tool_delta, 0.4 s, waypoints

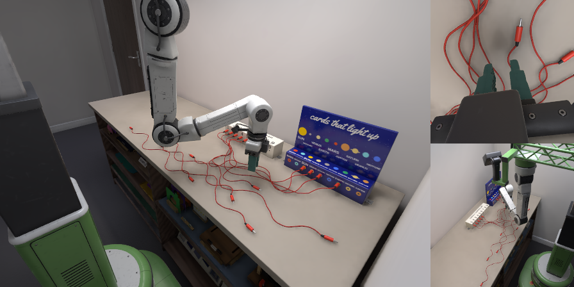R 148 498 701, 0 100 1, -43 0 -90, 25. Base. Camera 576, 0 50 87, 100 0 0

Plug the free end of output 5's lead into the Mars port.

R522532529499500528500 B500500500
